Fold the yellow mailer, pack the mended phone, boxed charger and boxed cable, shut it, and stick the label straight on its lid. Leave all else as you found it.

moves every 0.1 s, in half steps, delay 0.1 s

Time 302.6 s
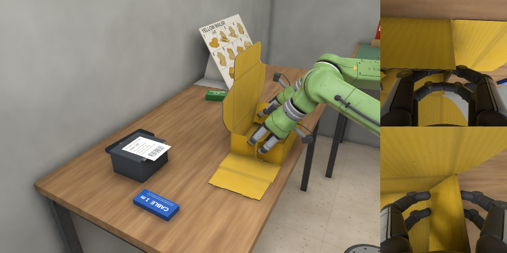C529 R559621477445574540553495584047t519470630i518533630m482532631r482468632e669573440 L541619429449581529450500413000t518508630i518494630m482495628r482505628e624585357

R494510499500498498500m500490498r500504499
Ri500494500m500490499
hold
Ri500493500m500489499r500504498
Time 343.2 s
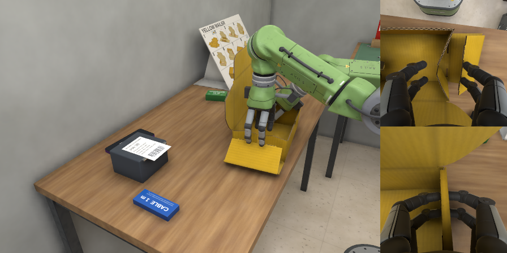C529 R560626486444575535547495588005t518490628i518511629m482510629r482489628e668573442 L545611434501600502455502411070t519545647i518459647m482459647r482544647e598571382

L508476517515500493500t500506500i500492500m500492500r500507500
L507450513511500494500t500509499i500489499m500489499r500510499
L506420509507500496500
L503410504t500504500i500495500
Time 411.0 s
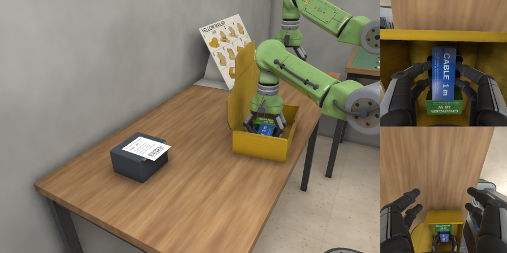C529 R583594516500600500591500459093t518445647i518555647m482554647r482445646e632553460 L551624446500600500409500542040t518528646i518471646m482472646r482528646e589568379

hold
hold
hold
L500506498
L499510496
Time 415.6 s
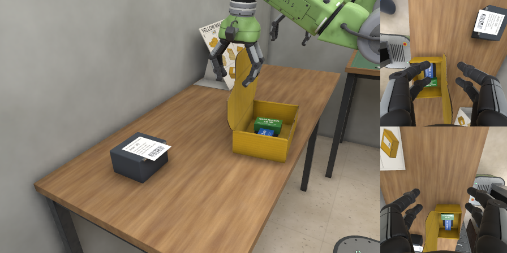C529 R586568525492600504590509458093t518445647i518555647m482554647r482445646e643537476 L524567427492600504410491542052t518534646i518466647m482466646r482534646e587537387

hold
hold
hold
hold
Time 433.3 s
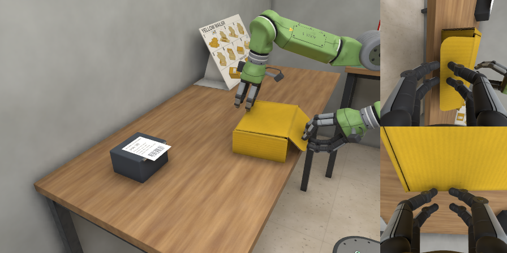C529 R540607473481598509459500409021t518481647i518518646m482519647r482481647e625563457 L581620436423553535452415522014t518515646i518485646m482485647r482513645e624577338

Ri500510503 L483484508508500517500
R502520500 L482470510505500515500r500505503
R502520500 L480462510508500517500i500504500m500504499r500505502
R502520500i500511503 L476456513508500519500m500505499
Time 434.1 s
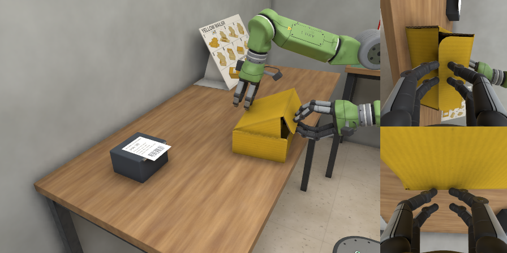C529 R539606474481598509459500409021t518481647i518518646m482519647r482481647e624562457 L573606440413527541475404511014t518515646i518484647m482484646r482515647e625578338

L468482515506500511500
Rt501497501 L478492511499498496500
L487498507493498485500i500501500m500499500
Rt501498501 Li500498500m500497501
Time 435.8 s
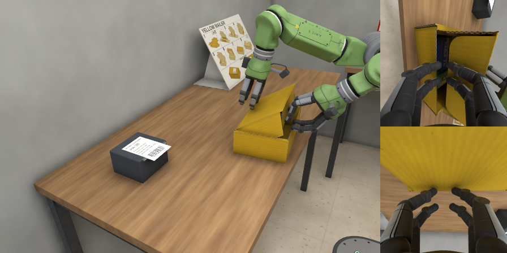C529 R544603471480598509458500409027t519480647i518524649m482519647r482481647e629563456 L570608441432567532440425528009t518514646i518490644m482490645r482513647e629576347

R541508479i500500499 L511516496501500506500m500492503r500504501
R541512481i500499500 L515508493t500501501i500490504m500489504
R541516481 L520496488t500502501m500487505r500506501
R543518481i500499501 L521476485i500498501m500497501
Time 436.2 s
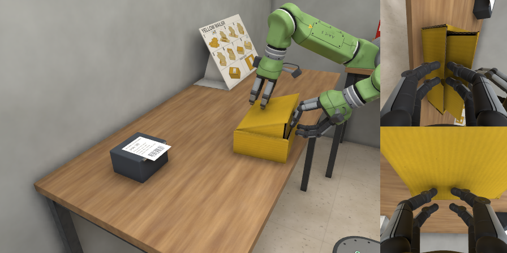C529 R552603468480598509458499409025t518481647i518522647m482519647r482481647e635566454 L574610439431564532442424527013t518513646i518484647m482484647r482512646e629576344

R543520481 L523466481t500503501i500501499m500502499r500506501
R537518482 L517458476497498496500t500501500i500502499r500501500
R530518486i500499500 L507454474496498493500r500498499
R522518489 L495454475496500491500t500499500
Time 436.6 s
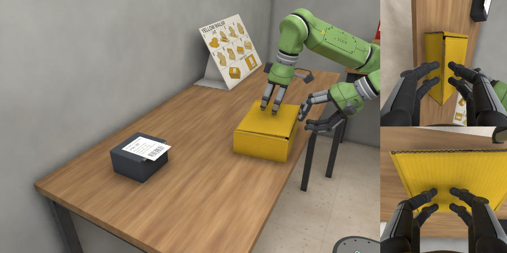C529 R560606464481598509458500409023t518481647i518520647m482519647r482481647e643569452 L577602435432566531440425528015t518516647i518484647m482484647r482517647e628574340

R515520493 L487460478496500493500
R507516496 L491476488r500499500
R508520498i500501500
hold
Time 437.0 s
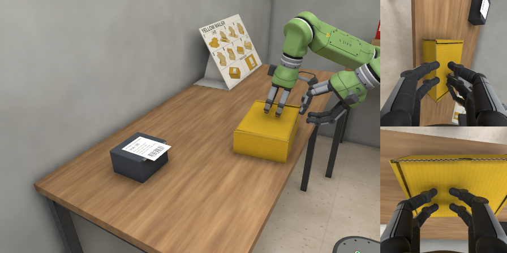C529 R561608463481598509458500409022t518481647i518518646m482519647r482481647e646571452 L576596431435569530437428529014t518515647i518484647m482485647r482515646e630571339

R506514499
R506498499i500501501
R507474503
R507442515
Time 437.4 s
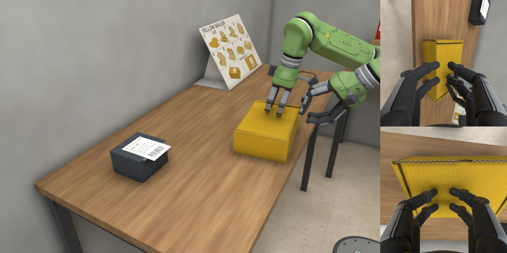C529 R562607463482598509458500409022t518481647i518519647m482519647r482481647e646571452 L576596431434569530437428529014t518515647i518484647m482485647r482515647e630571339

R510426530500500500500
R515434550496500493500i500499500
R519452559496500489500
R513474540496500491500
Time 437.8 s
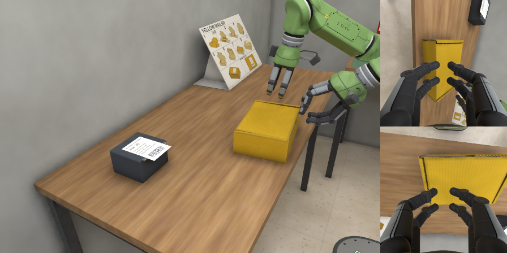C529 R565594471485599507458500409023t518481647i518520647m482519647r482481647e644564454 L576596431434569530437428529014t518515647i518484647m482485647r482515647e630571339

R505490515
hold
R502498500
hold
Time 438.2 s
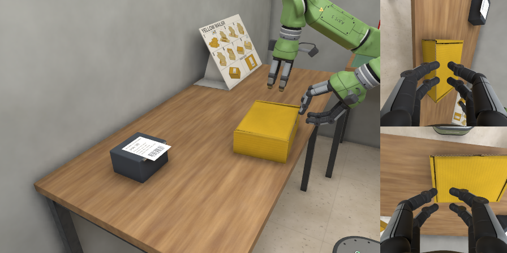C529 R566592475488599506458500409022t518481647i518519647m482519647r482481647e642561456 L576596431434569530437428529014t518515647i518484647m482485647r482515647e630571339

hold
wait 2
L504498499
hold
hold
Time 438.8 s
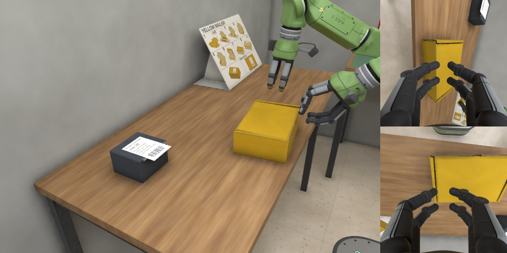C529 R566592475488599506458500409022t518481647i518519647m482519647r482481647e642561456 L576596431434569530437428529014t518515647i518484647m482485647r482515647e630571339

hold
hold
L496496499498500502500
L484490499496502511500
L467482499494504522500
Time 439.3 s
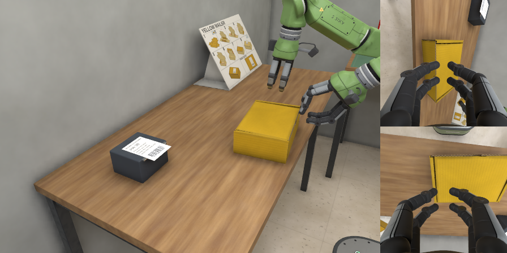C529 R566592475488599506458500409022t518481647i518519647m482519647r482481647e642561456 L575596431434569530437428529014t518515647i518484647m482485647r482515647e630571339

L451472498490506531500
L434460499484510542500
L426448499478512552500
L422438496470512561500
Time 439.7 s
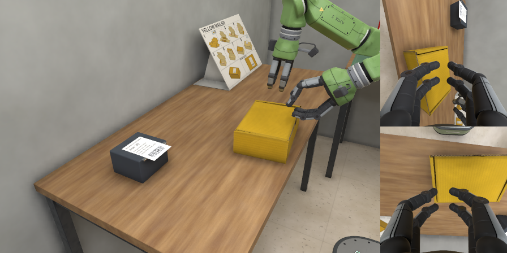C529 R566592475488599506458500409022t518481647i518519647m482519647r482481647e642561456 L564590431422555528456419538014t518515647i518484647m482485647r482515647e631572340

L422426496461512569500
L426418497451512576500
L435412501441510578500e508516521
L447414509431510580500
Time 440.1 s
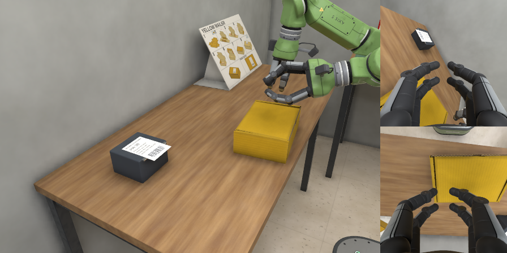C529 R566592475488599506458500409022t518481647i518519647m482519647r482481647e642561456 L546573430405520526501423564014t518515647i518485647m482485647r482515647e633574343

L457422519421510582500
L465436530416508579500
L471456539413506573500
L470476543412506568500
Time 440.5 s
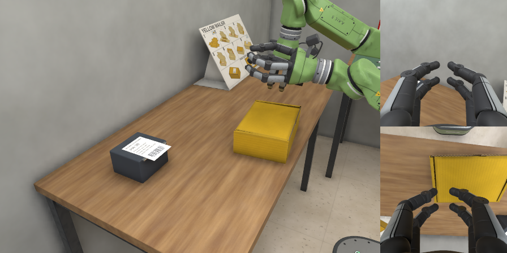C529 R566592475488599506458500409022t518481647i518519647m482519647r482481647e642561456 L536556434408481533536482591014t518515647i518485647m482485647r482515647e634576349

L465498540414506559500
L456522534416506548500
L445538522421506535500
L436552505425504524500
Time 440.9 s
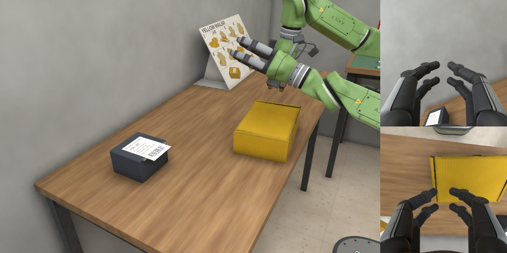C529 R566592475488599506458500409022t518481647i518519647m482519647r482481647e642561456 L528554443421470553532554578014t518515647i518485647m482485647r482515647e632580356

L430562488430502517500
L426568469434502508500
L424570451439500501500
L429572435442496496500
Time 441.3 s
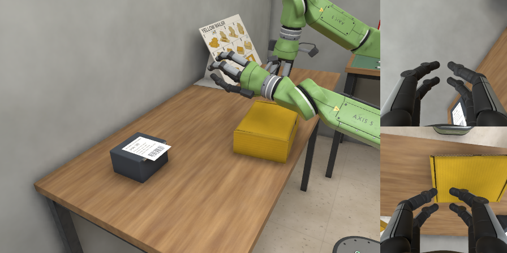C529 R566592475488599506458500409022t518481647i518519647m482519647r482481647e642561456 L513568442425492566523590538014t518515647i518485647m482485647r482515647e626584362

L435570424447494491500
L443566416452494488500
L453558414458492486500
L462550418462492485500
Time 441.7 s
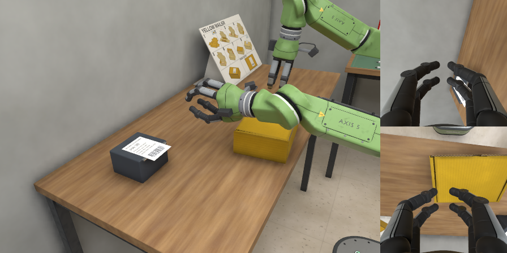C529 R566592475488599506458500409022t518481647i518519647m482519647r482481647e642561456 L498584426424521561528596501014t518515647i518485647m482485647r482515647e619583365

L472542424468492486500
L480534435475492489500
L487524450482494492500
L493514465487496495500
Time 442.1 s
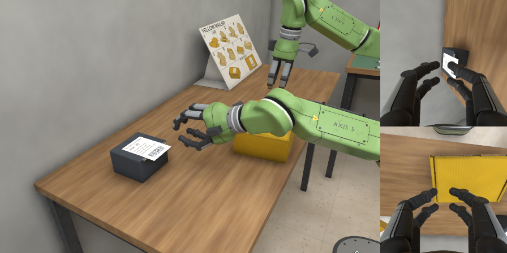C529 R565592475488599506458500409022t518481647i518519647m482519647r482481647e642561456 L491595409424542550537591481014t518515647i518485647m482485647r482515647e614582365

L496506482493498497500
hold
hold
hold
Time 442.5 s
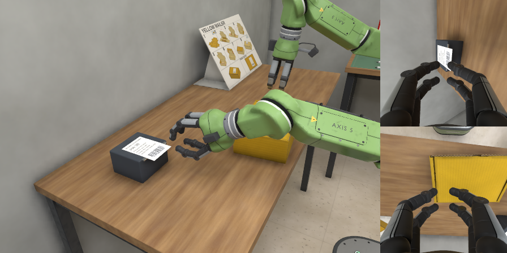C529 R566592475488599506458500409022t518481647i518519647m482519647r482481647e642561456 L490597404424547546540588476014t518515647i518485647m482485647r482515647e613581364

hold
hold
L504496501
hold
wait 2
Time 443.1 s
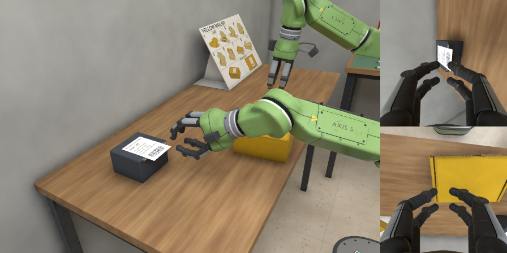C529 R566592475488599506458500409022t518481647i518519647m482519647r482481647e642561456 L490597404424547546540588476014t518515647i518485647m482485647r482515647e613581364

L498526502507502513500t500504500i500496500m500496500r500504500
L493554508516502525500
L486564511519502531500i500497500m500497500
L479556515519500533500
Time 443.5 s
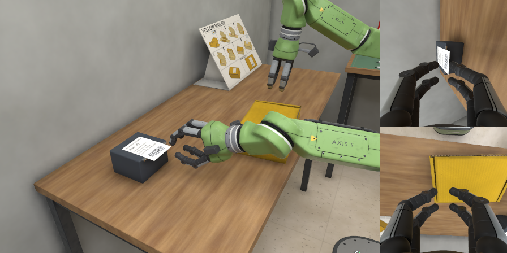C529 R566592475488599506458500409022t518481647i518519647m482519647r482481647e642561456 L489604406420534550529594482021t518518647i518482647m482482647r482518647e615583364

L473542516519498531500
L467530517518498525500
L465516518512498516500
L467504517
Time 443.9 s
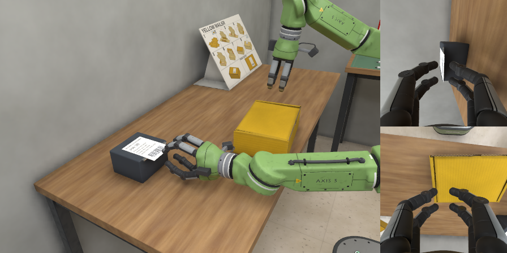C529 R565592475488599506458500409022t518481647i518519647m482519647r482481647e642561456 L482612410416511552510599495022t518519647i518481647m482481647r482519647e610587365

L475498518
L484498513
L493498508
L498498502
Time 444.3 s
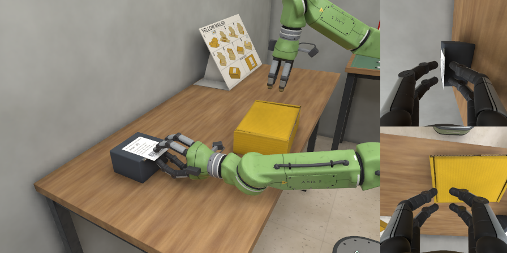C529 R566592475488599506458500409022t518481647i518519647m482519647r482481647e642561456 L476612413415509552508600496022t518519647i518481647m482481647r482519647e603585367

hold
hold
R498498498504472499500t500501500i500498500m500499500r500501500 Lt500498500i500501500m500501500r500499500
R493498497507442496500m500498500r500502500 L502496500t500494500i500505500m500505500r500495500
R491500496507430494500t500505499i500492498m500493498r500507498 L502492500498500500500
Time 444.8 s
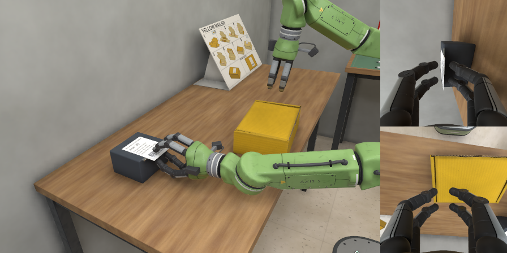C529 R565592475488599506466501406022t518481647i518519647m482519647r482481647e642561456 L476612413415509552508600495021t518518647i518481647m482481647r482519647e603585367

R491500496507430494500t500502500i500497500m500498500r500502500 L504486499498502498500t500494500i500505500m500505500r500495500
R491498496507430496500t500503499i500496499m500496499r500504499 L506478499495502495500t500494500i500505500m500505500r500495500
R491498498507430496500t500507498i500490497m500490497r500510497 L506468499494500491500t500494500i500505500m500505500r500495500
R491498498507432496500t500501500i500498500m500499500r500501500 L508452498493500487500t500494500i500505500m500505500r500495500
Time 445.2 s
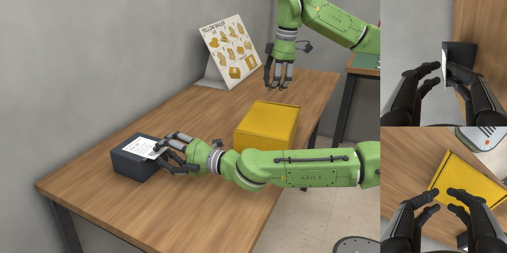C529 R563592474489599505518507402014t518484646i518514646m482515646r482485646e640557456 L477610413416512553510599493008t518511647i518487647m482487647r482513647e604585367

R491498498507432496500t500504499i500494498m500494498r500506498 L512442499491500486500t500495500i500505500m500505500r500495500
R491500498507430496500t500497501i500506502m500505502r500494502 L537442513491498486500i500505500m500505500r500495500
R491500498507430496500 L565450529493498487500t500497499i500503499m500502499r500497499
R491498498507430496500t500497501i500506502r500495502 L589466543496496493500t500493497i500510496m500509496r500491496
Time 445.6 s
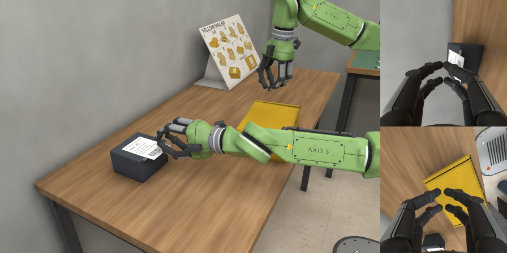C529 R560592473490599505565510424005t518488645i518509645m482510645r482490645e639554456 L480599414418524551520597487000t518505647i518491647m482492647r482508647e608583366

R493498497507430496500 L602484550497496496500t500496498i500506498m500505498r500495498
R491498496505432497500 L609496553497498496500t500496498i500507497m500505498r500495498
R491498496505430497500 L609496553499498496500
R491498496505430497500 L607498553499498496500
